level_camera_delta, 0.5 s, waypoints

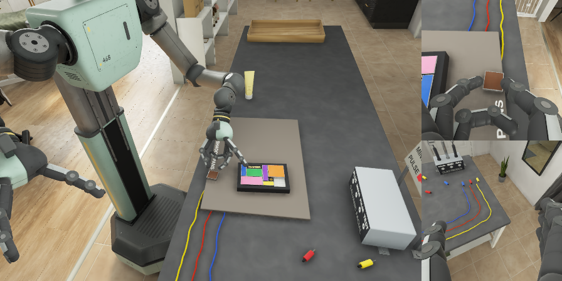R -281 368 252, 63 56 -54, -58 -13 -80, 126, tips 0 -75 145, 23 74 147, 0 74 147, -23 74 147. L -33 655 630, -19 62 -76, -97 0 25, 23, tips 0 22 145, 23 -104 128, 0 -20 146, -23 22 98. Base. Camera 1634, -5 66 75, 100 7 0

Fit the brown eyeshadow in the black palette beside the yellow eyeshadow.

R501501499500500500500i500500500m500500500r500500500 L498505499500500500499t500500500i500500500m500500500r500500500 B500500500
